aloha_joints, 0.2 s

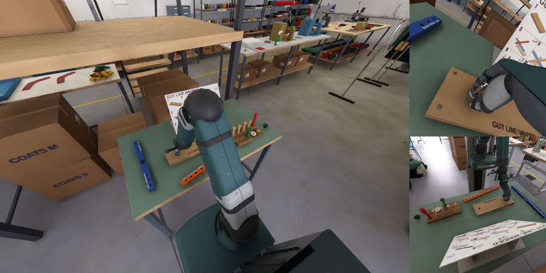R joints -6 32 123 -13 16, 570 75 45, 2 17 -99, 99 -12 0, 12, tips 7 28 124, 19 65 125, 7 44 70. Torso joints 651. Base. Head -25 47. Camera 12 139 753, 62 -29 -73, -43 -90 0
[-0.100, 0.554, 2.150, -0.224, 0.282, 0.13, 0.007, 0.028, 0.124, 0.019, 0.065, 0.125, 0.007, 0.044, 0.070, 0.651, 0.000, 0.000, 0.000, -0.445, 0.815]

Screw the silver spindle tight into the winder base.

[-0.096, 0.553, 2.151, -0.222, 0.283, 0.13, 0.014, 0.026, 0.124, 0.015, 0.068, 0.125, 0.007, 0.044, 0.070, 0.651, 0.000, 0.000, 0.000, -0.442, 0.815]
